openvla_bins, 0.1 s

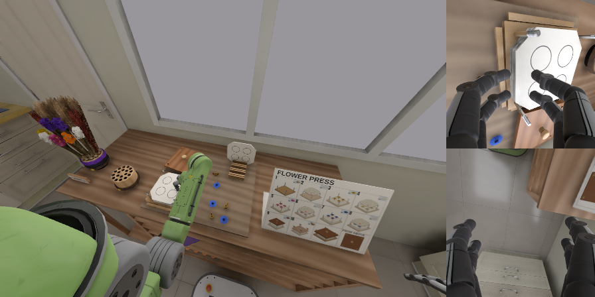R 586 445 402, 0 72 70, 3 -70 72, 126, tips 18 -74 147, 18 74 147, -18 74 147, -18 -74 147. L -199 203 757, -43 56 71, -86 -48 -15, 29, tips 18 23 147, 18 -23 147, -18 -23 146, -18 23 147. Base. Camera 752, 0 -72 -70

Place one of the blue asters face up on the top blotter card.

128 128 128 128 128 128 255 128 128 128 128 128 128 128 128 128 128 128 128 132 125 124 125 134 122 60 128 128 128 128 128 128 128 128 128 128 128 128 128 128 128
